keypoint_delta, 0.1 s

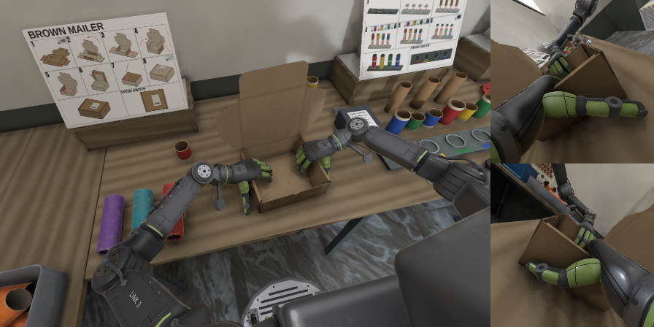R 175 668 443, -46 87 -18, -82 -49 -30, 14, tips 90 9 97, 20 37 114, 6 39 105, -10 38 105, -25 52 110. L 31 675 403, 41 90 16, -85 44 -27, 80, tips 107 15 70, 21 -80 125, 4 -80 125, -12 -81 122, -28 -83 109. Base. Camera 686, -2 81 59, 100 3 0

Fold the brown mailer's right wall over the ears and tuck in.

R503501501488493499511506509t494516500i499495496m502492490r501497498l502496498 L499514499508498495499501495t500500500i500501499m500500500r500500500l501500500 B500500500
